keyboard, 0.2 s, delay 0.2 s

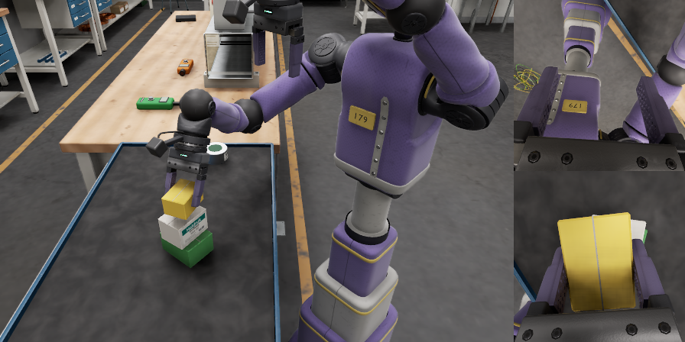R -146 461 578, -18 87 -46, -93 0 37, 49. L 31 209 612, 0 100 0, -69 0 73, 68. Camera 618, 0 57 82, 100 0 0

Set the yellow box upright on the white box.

R> a4 f5 w5 x3
